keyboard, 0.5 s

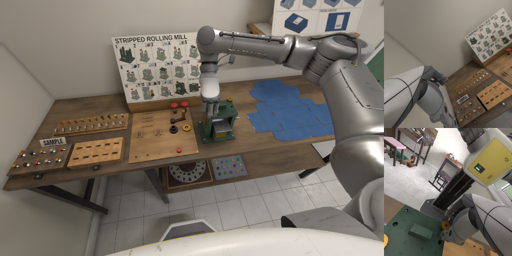R 76 428 424, -1 100 0, 1 0 -100, 19, tips 15 31 135, 26 68 136, 7 66 136, -11 43 71. L -568 160 219, 0 100 0, 16 0 -99, 104, tips 9 10 133, 25 -112 135, 6 -113 135, -11 -113 131. Base. Head -9 51. Camera 604, 0 78 62, 100 0 0

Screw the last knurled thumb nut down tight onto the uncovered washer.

R> d1 f1 e58 x18 thumb 3 26 -9 index -1 -15 -5 middle -1 -9 -5 ring 0 1 -5 L> d1
